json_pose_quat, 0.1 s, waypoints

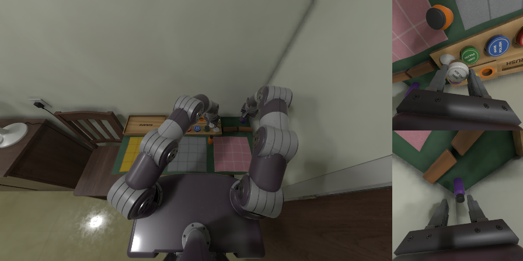R 596 -358 115, 32 -20 -93, 55 84 0, 45. L 541 -112 88, 20 -12 -97, 54 84 1, 48. Base. Head 0 58. Camera 13 -2 845, 53 0 -85, 0 -100 0
{"right": {"position": [0.596, -0.358, 0.115], "rotation": [0.185, 0.279, 0.941, -0.053], "gripper": 0.045}, "left": {"position": [0.541, -0.112, 0.088], "rotation": [0.115, 0.281, 0.952, -0.030], "gripper": 0.048}, "base": [0.000, 0.000, 0.000], "head": [0.002, 1.010]}

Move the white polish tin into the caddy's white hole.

{"right": {"position": [0.596, -0.357, 0.116], "rotation": [0.183, 0.278, 0.941, -0.054]}, "left": {"position": [0.540, -0.139, 0.080], "rotation": [0.117, 0.282, 0.952, -0.033], "gripper": 0.045}, "base": [0.000, 0.000, 0.001], "head": [0.014, 0.999]}
